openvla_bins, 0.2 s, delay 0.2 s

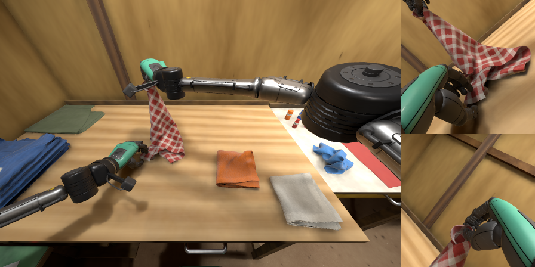R -196 -192 504, -40 12 91, -39 -92 -4, 0, tips 15 48 121, 20 59 126, 4 55 125, -13 51 122, -28 52 109. L -228 93 526, 10 35 93, -18 93 -33, 28, tips 15 -26 124, 21 -69 125, 4 -70 125, -13 -70 122, -28 -72 109. Base. Head 0 32. Camera 1262, 0 -75 -66

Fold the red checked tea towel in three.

128 128 128 128 128 128 0 128 128 128 128 128 128 128 128 128 128 128 128 128 128 128 128 126 130 122 127 129 81 128 128 128 128 128 128 128 129 128 128 129 128 128 129 128 128 128 128 128 128
